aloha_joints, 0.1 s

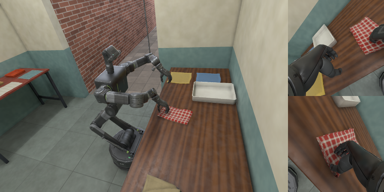R joints 102 13 -117 106 57 -65 85, 448 11 21, -8 -16 -98, 94 31 -13, 43, tips 15 18 124, 21 76 126, 4 76 125, -13 76 122, -28 78 109. L joints 92 61 -70 125 71 -89 55, 438 230 203, -8 4 -100, -99 9 8, 43, tips 15 -18 124, 21 -76 126, 4 -76 126, -13 -76 122, -28 -78 109. Torso joints 251. Base. Camera 748 -1029 986, -33 75 -58, 94 31 -13
[1.600, 1.062, -1.227, 2.177, 1.231, -1.551, 0.968, 0.45, 0.015, -0.018, 0.124, 0.021, -0.076, 0.126, 0.004, -0.076, 0.126, -0.013, -0.076, 0.122, -0.028, -0.078, 0.109, 1.778, 0.222, -2.036, 1.842, 0.993, -1.132, 1.484, 0.45, 0.015, 0.018, 0.124, 0.021, 0.076, 0.126, 0.004, 0.076, 0.125, -0.013, 0.076, 0.122, -0.028, 0.078, 0.109, 0.251, 0.000, 0.000, 0.000]

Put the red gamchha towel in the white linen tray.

[1.600, 1.062, -1.227, 2.176, 1.232, -1.551, 0.967, 0.45, 0.015, -0.018, 0.124, 0.021, -0.076, 0.125, 0.004, -0.075, 0.126, -0.013, -0.076, 0.122, -0.028, -0.077, 0.109, 1.776, 0.221, -2.037, 1.838, 0.998, -1.131, 1.480, 0.45, 0.015, 0.019, 0.124, 0.021, 0.075, 0.126, 0.004, 0.075, 0.125, -0.013, 0.076, 0.122, -0.028, 0.078, 0.109, 0.251, -0.009, -0.001, 0.000]
